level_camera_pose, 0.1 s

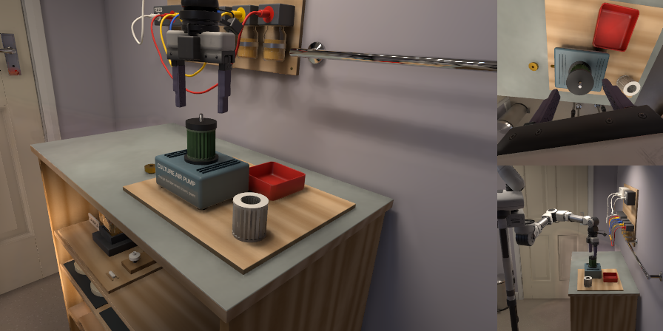R -81 111 615, 0 100 0, 90 0 -44, 80. Camera 294, 1 35 94, 100 -4 0
R480528404500600500590500456080

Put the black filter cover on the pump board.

R480529404
